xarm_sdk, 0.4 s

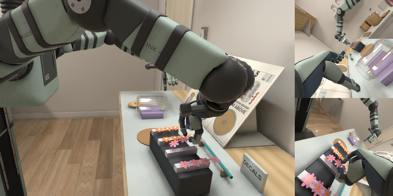R 517 -281 104, -1 1 -100, -13 99 1, 9, tips 14 23 91, 15 54 92, 6 37 54, -9 35 49. L 570 122 127, 0 -50 -86, 0 86 -50, 81, tips 13 10 103, 18 -89 104, 3 -89 105, -11 -90 102. Base. Camera 342 -687 356, 16 93 -32, 99 -16 3
right.set_servo_cartesian([517.0, -281.1, 104.5, 179.4, -0.4, -172.5])
right.set_gripper_position(100)
right.move_thumb(14.4, 23.3, 90.6)
right.move_index(14.9, 53.5, 92.3)
right.move_middle(5.8, 37.2, 54.3)
right.move_ring(-8.6, 34.5, 48.9)
left.set_servo_cartesian([569.8, 122.5, 127.0, -149.8, -0.2, 179.8])
left.set_gripper_position(850)
left.move_thumb(12.6, 10.3, 103.3)
left.move_index(17.7, -89.0, 104.3)
left.move_middle(3.4, -89.5, 105.3)
left.move_ring(-10.6, -90.1, 102.1)
base.move(0.0, 0.0, 0.0)

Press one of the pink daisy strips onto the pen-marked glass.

right.set_servo_cartesian([512.2, -209.4, 116.1, 179.4, -0.6, -174.1])
right.set_gripper_position(0)
right.move_thumb(15.0, 25.0, 89.3)
right.move_index(15.7, 48.7, 90.4)
right.move_middle(5.8, 37.3, 54.1)
right.move_ring(-8.6, 35.6, 47.9)
left.set_servo_cartesian([569.7, 123.2, 126.8, -149.8, -0.2, 179.7])
base.move(0.0, 0.1, 0.0)
